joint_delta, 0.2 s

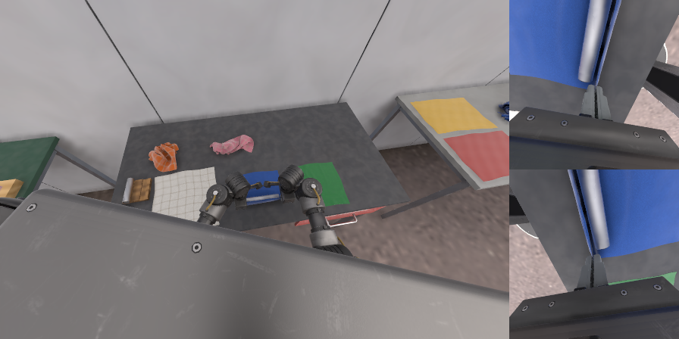R joints 11 -8 -18 82 -41 -96 -50, 427 -58 853, 0 0 -100, 94 35 0, 2. L joints -4 -3 -13 100 -30 -98 -27, 359 128 851, 0 0 -100, -94 -35 0, 2. Torso joints 944. Base. Head 12 60. Camera 116 14 1623, 49 10 -87, 21 -98 0

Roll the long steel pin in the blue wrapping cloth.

R521498495474506508501503 L517499507485501497493503 B500500500
